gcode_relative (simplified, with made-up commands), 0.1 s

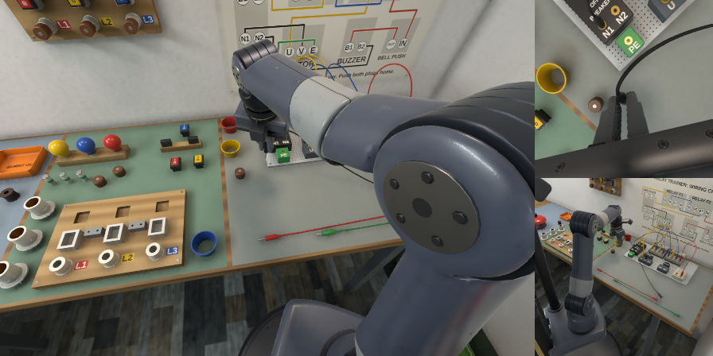R 414 328 124, 20 1 -98, 5 -100 0, 10. Base. Head 20 52. Camera 11 180 545, 58 21 -79, 34 -94 0

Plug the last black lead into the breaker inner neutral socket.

G91 G1 X15.6 Y-2.9 Z5.6 A0.5 B-3.7 C4.0 S0.0
